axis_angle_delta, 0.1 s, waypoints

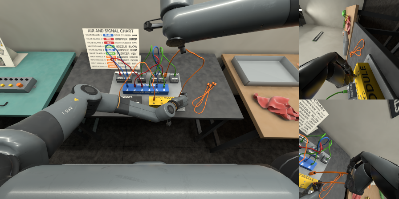R 539 -137 427, -8 -33 -94, 96 -27 1, 0, tips 18 36 108, 24 52 110, 6 45 63, -14 43 56. L 523 -183 82, 74 -1 -67, -15 97 -18, 3, tips 15 -39 123, 24 -54 123, 6 -63 127, -15 -71 121. Base. Head 0 57. Camera 117 1 714, 54 0 -84, 0 -100 0

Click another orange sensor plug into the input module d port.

right position: 0.3 0.0 -0.1; rotation: -0.11 0.39 0.91 1.0; gripper: 0.0; thumb: 0.0 0.7 -0.3; index: -0.1 -0.7 -0.4; middle: 0.0 0.0 0.1; ring: 0.0 -0.1 0.1
left position: 0.4 0.0 -0.6; rotation: 0.28 0.96 0.05 2.6; gripper: 0.0; thumb: 0.5 -1.9 -0.8; index: 0.0 0.6 -0.2; middle: 0.0 1.5 -0.7; ring: 0.0 0.0 0.0
base: 0.0 0.0 0.0
